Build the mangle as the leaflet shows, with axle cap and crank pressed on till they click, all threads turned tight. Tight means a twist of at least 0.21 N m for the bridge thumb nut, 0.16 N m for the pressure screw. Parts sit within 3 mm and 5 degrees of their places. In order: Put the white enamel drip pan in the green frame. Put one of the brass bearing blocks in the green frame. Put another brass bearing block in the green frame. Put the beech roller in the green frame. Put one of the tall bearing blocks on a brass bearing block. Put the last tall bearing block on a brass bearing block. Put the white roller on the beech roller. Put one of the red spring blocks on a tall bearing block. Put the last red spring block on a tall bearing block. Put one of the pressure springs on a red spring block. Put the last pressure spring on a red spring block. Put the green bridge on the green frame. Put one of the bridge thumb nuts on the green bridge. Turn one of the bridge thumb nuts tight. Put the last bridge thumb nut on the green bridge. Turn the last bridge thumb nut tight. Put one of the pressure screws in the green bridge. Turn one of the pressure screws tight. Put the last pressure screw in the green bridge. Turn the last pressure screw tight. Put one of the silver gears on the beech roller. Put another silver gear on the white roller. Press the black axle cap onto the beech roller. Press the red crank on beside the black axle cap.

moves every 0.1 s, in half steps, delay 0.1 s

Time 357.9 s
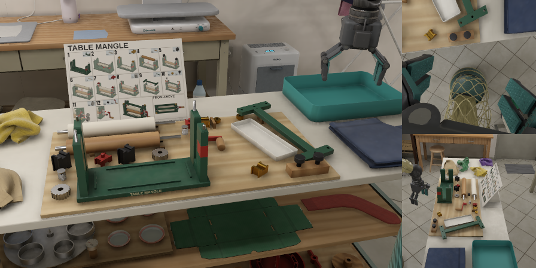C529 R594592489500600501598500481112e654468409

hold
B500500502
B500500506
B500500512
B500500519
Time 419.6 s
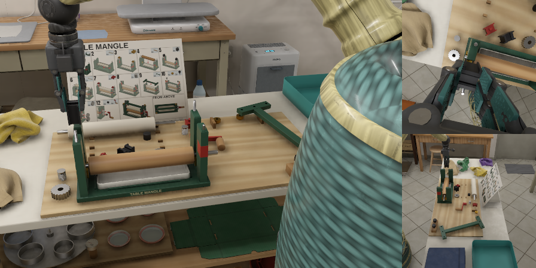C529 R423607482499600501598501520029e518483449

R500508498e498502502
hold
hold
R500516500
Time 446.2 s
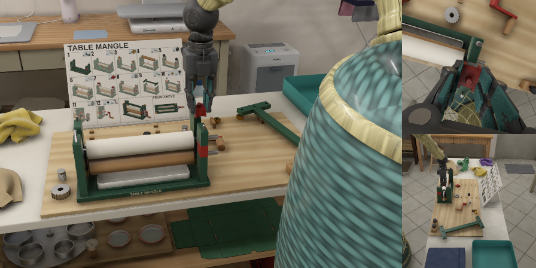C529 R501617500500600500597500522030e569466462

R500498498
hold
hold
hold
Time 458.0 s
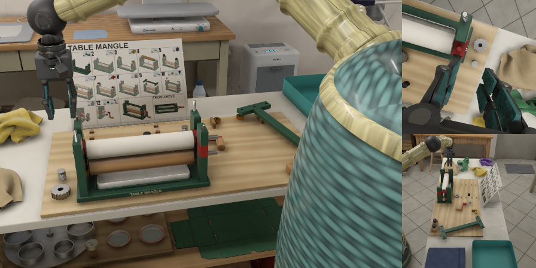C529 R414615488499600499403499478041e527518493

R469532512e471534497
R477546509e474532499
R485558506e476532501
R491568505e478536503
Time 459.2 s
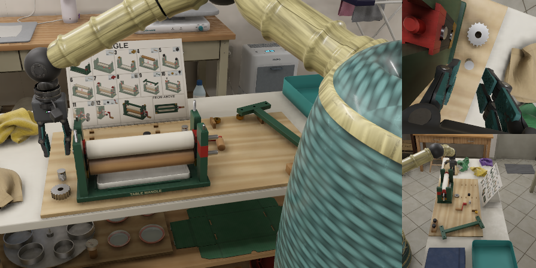C529 R405646492499600500403499478041e514537493

hold
hold
R500524498
R502550496
R502562496
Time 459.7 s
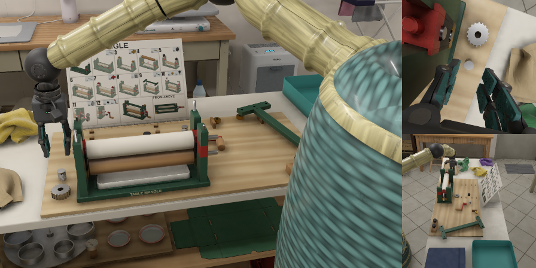C529 R405647492499600500403499478041e514538493

R500558500
R500550500e488534503
R500540500
R502524498
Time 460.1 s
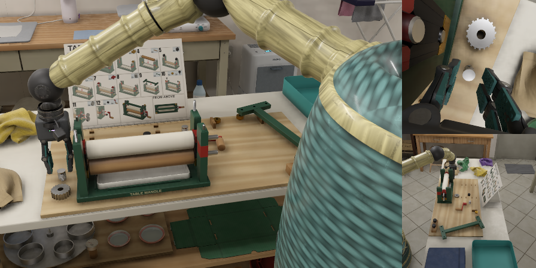C529 R405660492499600500403499478041e511544493

hold
hold
R500498500502500498476
hold
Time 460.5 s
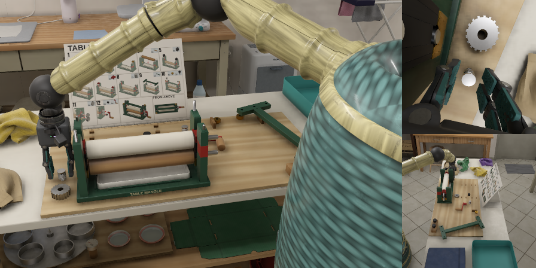C529 R405663491499600500403499478041e510546493

R500500498500500500500
hold
hold
hold
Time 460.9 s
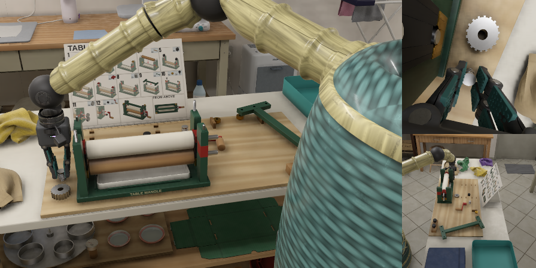C529 R405663491500600500403500478020e510546493

R500480500500500500496
R500458500
R500434500
R502418498e520458502
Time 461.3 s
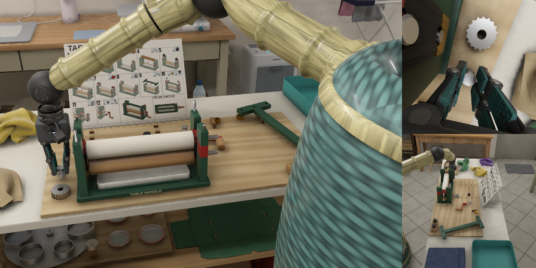C529 R405659492499600500403500478020e511543493

R504404498e527452503
R507400495e528448501
R509414493
R509430495
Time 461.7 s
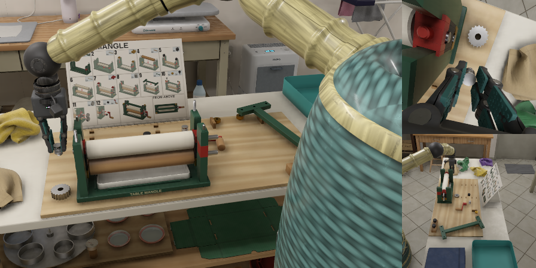C529 R406639491499600500403499478020e516533493

R511432495
R515426492
R521430489
R527442487e533468504
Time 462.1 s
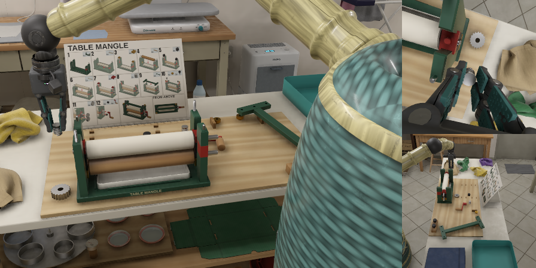C529 R409623490499600500403499478020e522523492

R536454480e539470507
R546462476e543466507
R549472476e541470507
R544488477
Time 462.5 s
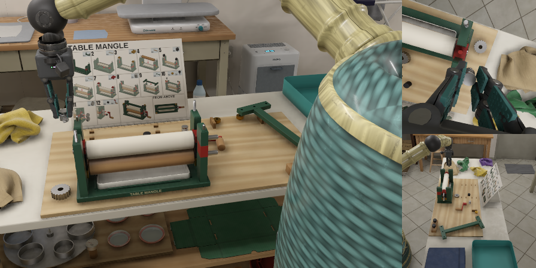C529 R417613486499600500403499478020e530515493

R528512485
R513528492
R503522496
hold
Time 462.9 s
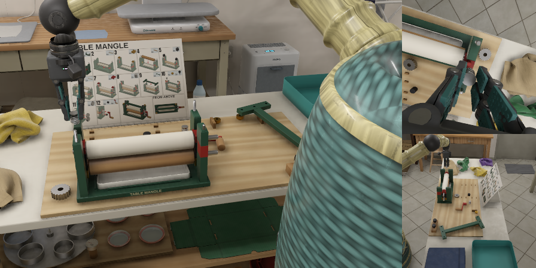C529 R424614482500600500403500478020e535513495

hold
hold
R500514500
R502530500
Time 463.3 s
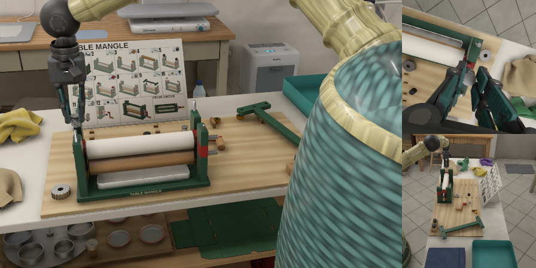C529 R424615482500600500403500478020e535513495

R502540498
R502540498
R502536498e493518507
R500530500500500502500e495516509
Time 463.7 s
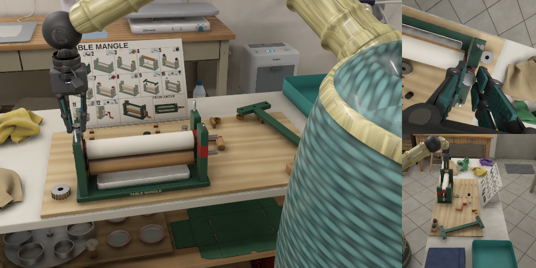C529 R424623482500600500403500478019e533516495

R500526500e495512505
R502530500e492512503
Re494510501
R502506500
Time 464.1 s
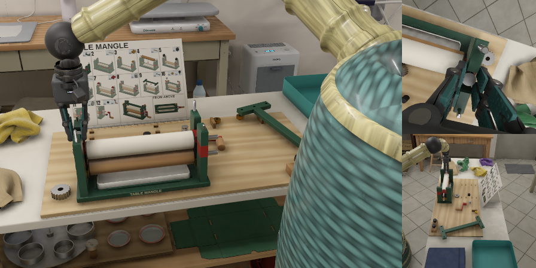C529 R424628482499600500403499478020e532519496

hold
hold
R502506500500500500510
R502506500500500500509
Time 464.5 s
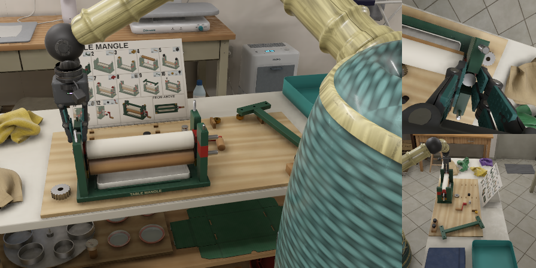C529 R424628482499600500403499478020e532519496

hold
hold
R500494498
R500476500
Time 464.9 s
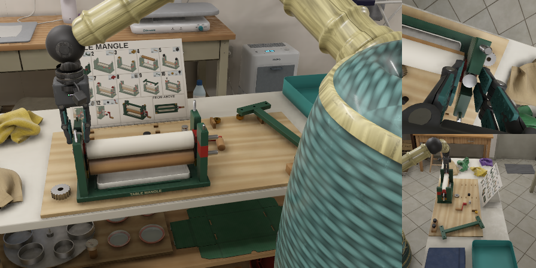C529 R424629482499600500402499478029e532519497

R500458502502502500500
R505450505502516500500
R512454513500532498500
R519468526500538500500e527480503
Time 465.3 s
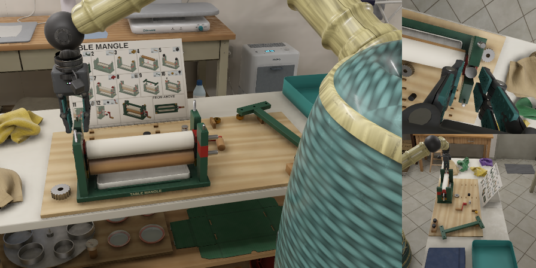C529 R425620483499600501401499486029e534515495

R529486541500540500503
R543504557500552500500
R553516570500564500500
R558522578500572500500e542494517
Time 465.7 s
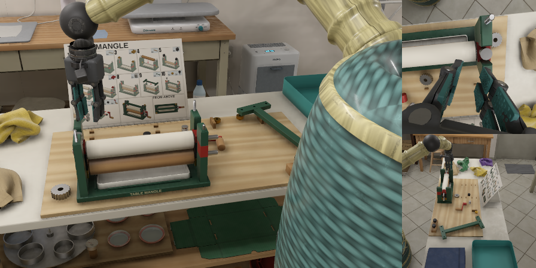C529 R433619493499600501403499522032e541511496

R560528581500576500505e542498517
R563530585500578500500e538496514
R562530583500578500500e536496512
R562530581500578498503e529496509
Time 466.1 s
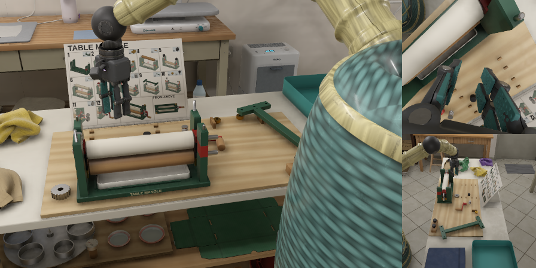C529 R446625512499600500431499572037e550510500

R562530583502578498500e527498509
R560530583502578500500
R562532583502578500500
R564532583502578498500
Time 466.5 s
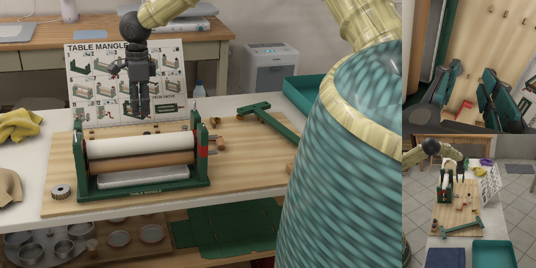C529 R460632530499600500484500599040e557509502

R562530581500578500500e515506508
R560530583502578500500e515510510
R562530583502576498500
R560530581502576498500
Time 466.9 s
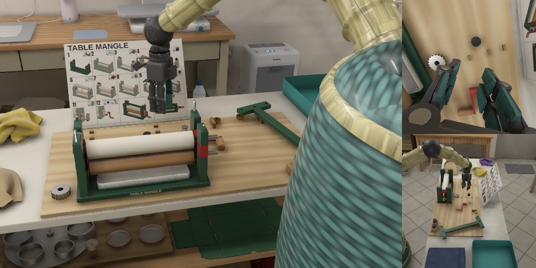C529 R474639549500600500542500591040e560511504

R558528578502574500500
R548522563502560500500
R535516544502542500500e503514510
R517508522502522500500
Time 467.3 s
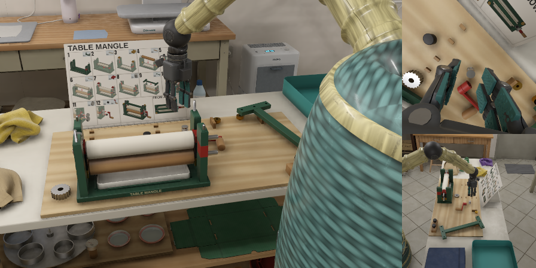C529 R485645564500600500580500560040e561514506

R505502505
R500498498500500500500
hold
R502502496
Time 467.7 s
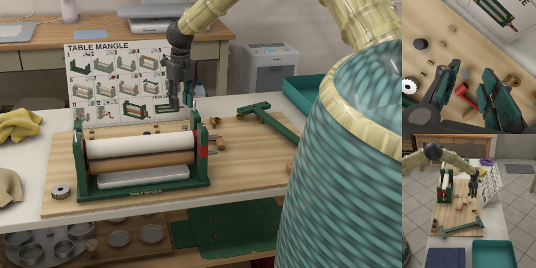C529 R486646566500600500584500554040e562515507

R506518485
R513536472
R517552472
R514560478500500502500
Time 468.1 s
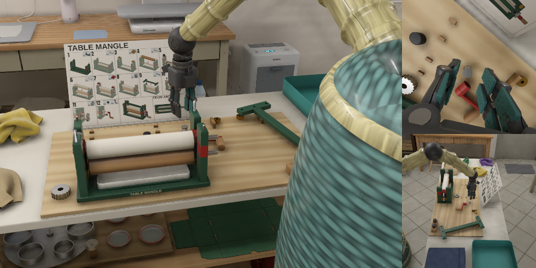C529 R488652562500600500584500555040e561515507

R507556489
R502546496
R500524498
R500506498
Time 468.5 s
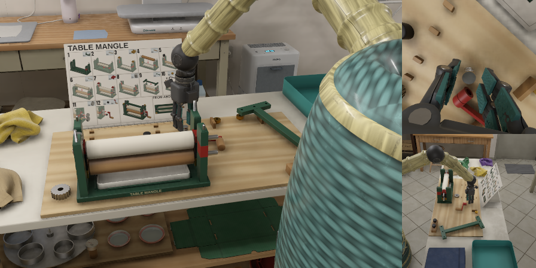C529 R490663560500600500584500555040e559520509

hold
R500498498500500500477
hold
hold
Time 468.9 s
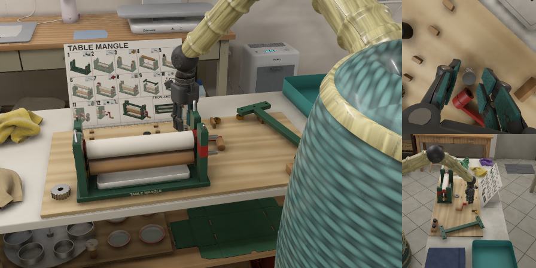C529 R490663560500600500584500555032e558521509

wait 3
R500498498500500500497
R500498498500500500497
R500496498500500500497
R500496498500500500497
hold
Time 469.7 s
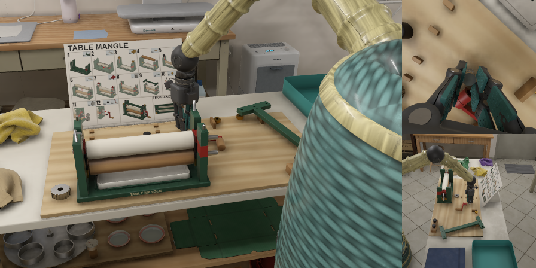C529 R490663560500600500584501555019e558521509

hold
R500480496
R501458492500502500500e517472490
R503434477500506500500e524452481
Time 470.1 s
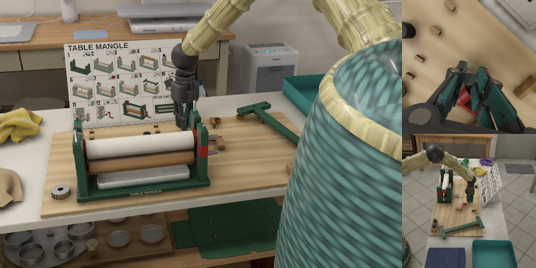C529 R490660560499600500584501554019e559520509

R509422461500510500500e524434469
R510414448500510500500e523424459
R511414438500512498500e525422455
R512414434500512498500e524422451
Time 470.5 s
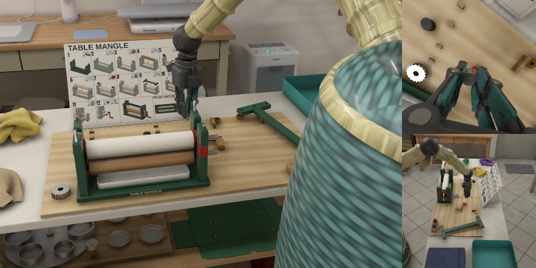C529 R492644551499600500587501549019e564506502

R514416432500512498500e526424447
R514418432500512498500
R512418432498512498500
R512416432498512500500
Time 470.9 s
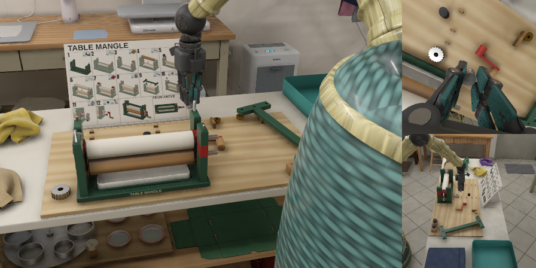C529 R495626537499600501591500541019e570489491

R512418430500510500500
R514424432500510498500e531444442
R512432434498510498500
R509456444498508498500
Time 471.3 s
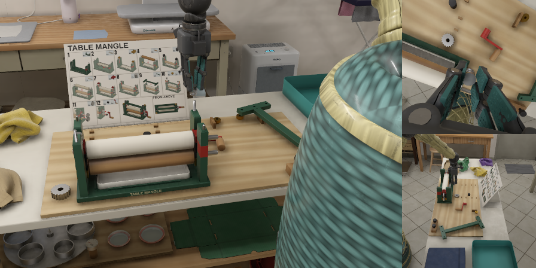C529 R497609522499600501594500533019e577475477

R510480450498508498500
R509500444498508498500
R511512438500506500500
R511522440500506500500
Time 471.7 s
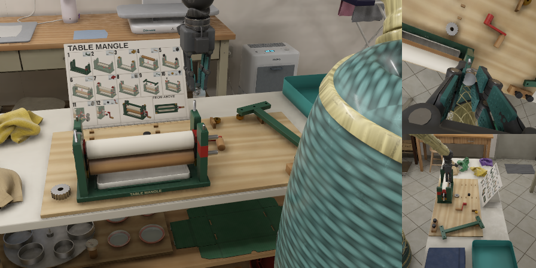C529 R500605510500600500596500527019e579468468

R510528446500506500500
R506536465500506500500e482500498
R504538481498504500500e481508510
R501526492498502500500e485508508
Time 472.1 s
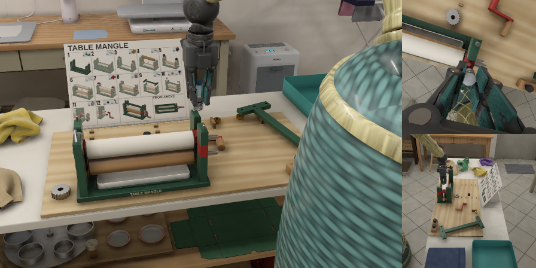C529 R501612500500600501597500523019e575466464

R500508498e494504503
Re502500502
hold
R500502500
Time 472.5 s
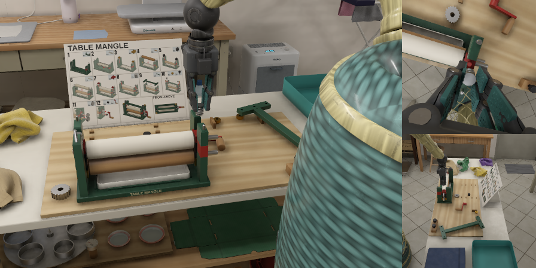C529 R502614500499600500597501523019e573467465

R498520502
R498538500
R500546500
R500544502
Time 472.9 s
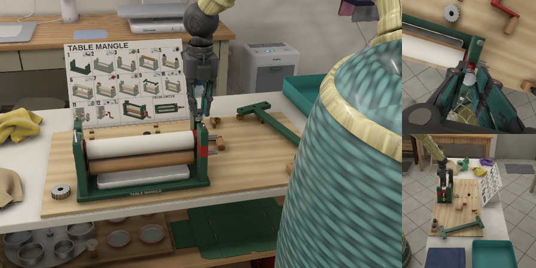C529 R501620500500600500597500523019e570468466

R500536500
R500528500
R500518498500500500506
hold
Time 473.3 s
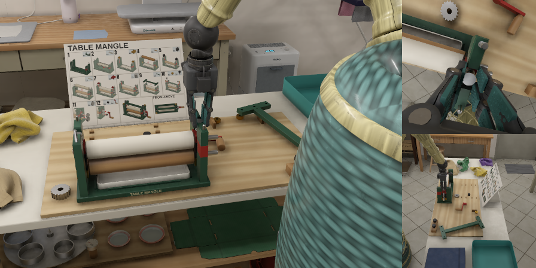C529 R501627500499600500597501523020e565471469

hold
hold
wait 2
R500502500500500500510
R500502500500500500509
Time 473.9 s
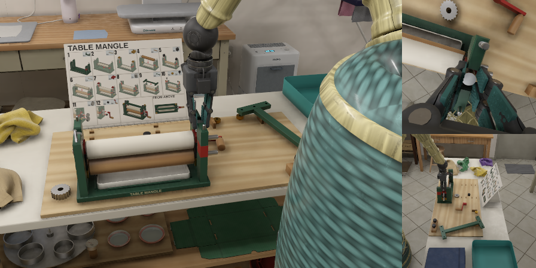C529 R501627500500600500597500523020e564472469

hold
hold
hold
hold
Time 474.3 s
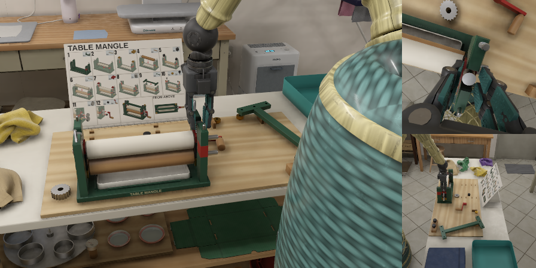C529 R501628500500600500597500523029e564472469

R500480498e520494498
R504464502
R519462508500498500500
R534470518500496502506
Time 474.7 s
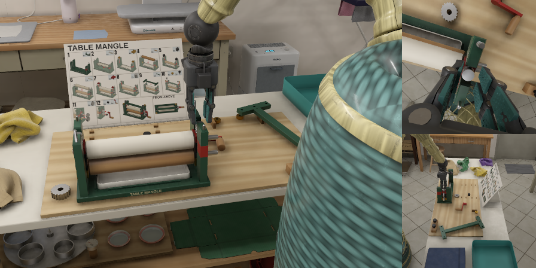C529 R502623501499600500597500523029e568471469

R558484533502494502500
R578496547502492500518
R585504554502490500500e575508523
R584510559502490502514e576514527
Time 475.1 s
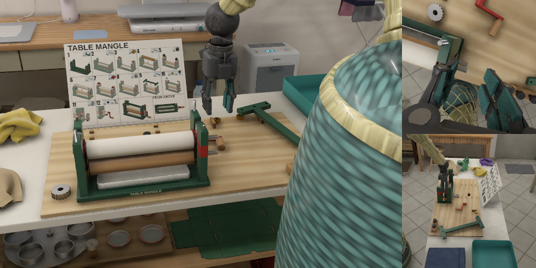C529 R516620509499600501596501528048e581469470

R580514561502492502500e568518526
R578514565504492500515e563522525
R575514570504492500500
R571514574504490500503
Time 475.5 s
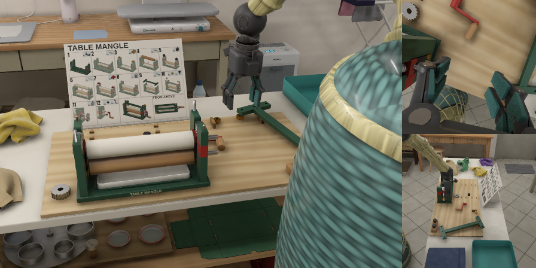C529 R534623523497600503594502534074e597473476

R568514579504490500500e539524524
R564516579504492500500e508514515
R558516584504492500500e494512515
R555512586504492500500e492516519
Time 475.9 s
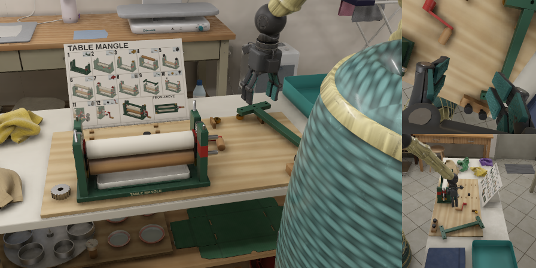C529 R549627540496600504591502541074e607478481

R553512588504490500500e493520525
R549514591504490500500e500528530
R543514592504492500500e514538535
R537514588504492500500e512540535
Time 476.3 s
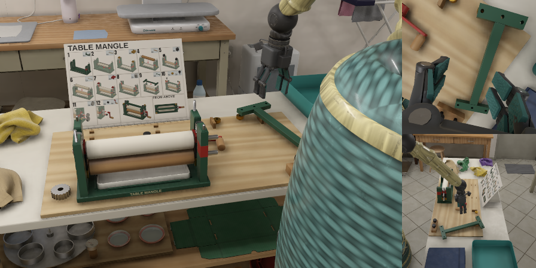C529 R559629557495600505588502547074e607484487

R529510571504494500500e495528527
R518506548504496500500e494518519
R507500523e497510508
Re498504502
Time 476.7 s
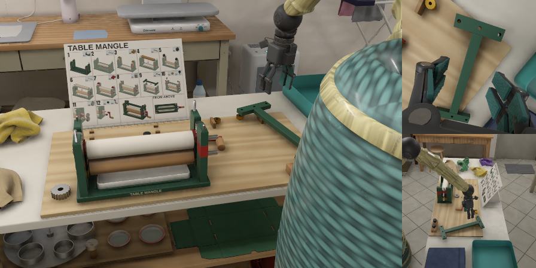C529 R566633574495600507586501551074e609491493

hold
hold
R498498496500500500500
hold
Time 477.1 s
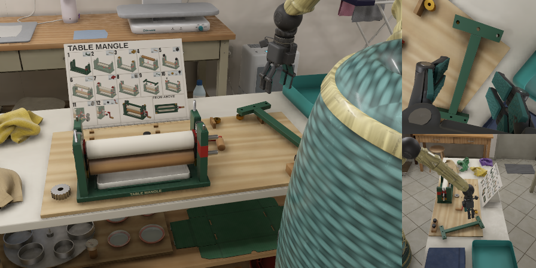C529 R566632574495600507586500551075e609490493

R505510493500500500473
R514530482
R521552469
R523564455
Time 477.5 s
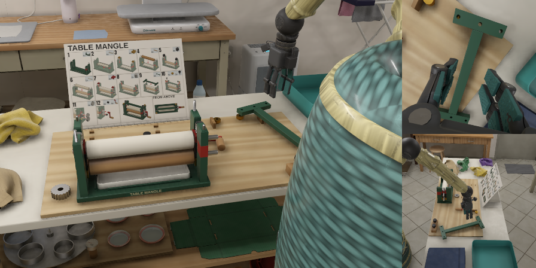C529 R567635572495600507586500551049e609492493

R524568451
R523566457
R517566470
R508566485
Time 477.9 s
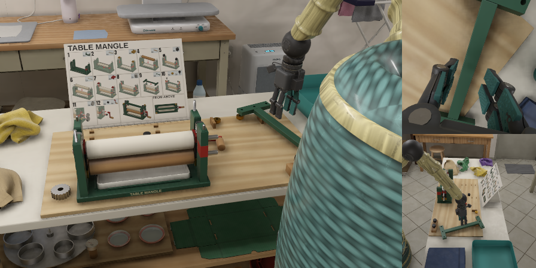C529 R572651562495600507586500551047e608495496

R503560496
R500550500
R498532498
R500512496
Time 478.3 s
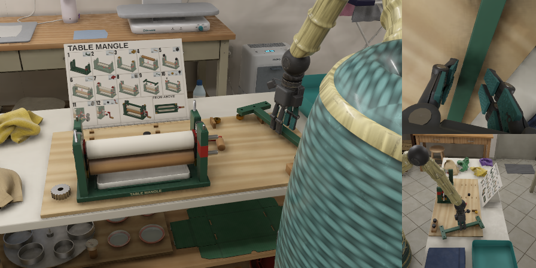C529 R573664562495600507586501551048e604502502

hold
R500496496
R498498496500500500473
hold
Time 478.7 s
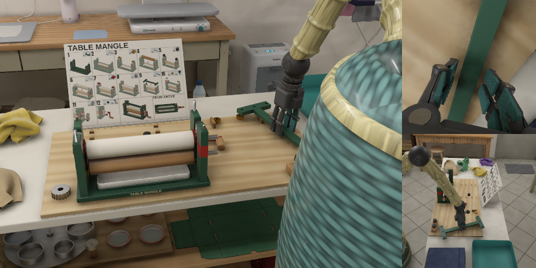C529 R573665561495600507586500551047e604503503

hold
hold
hold
hold
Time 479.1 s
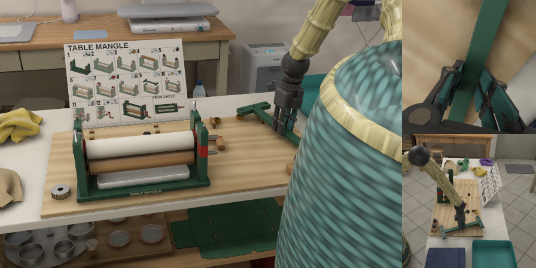C529 R573665561495600507586501551030e604503503

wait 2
R500482498500498500500
R493460495500494500500
R472438483500486500500
R450422466500480498500
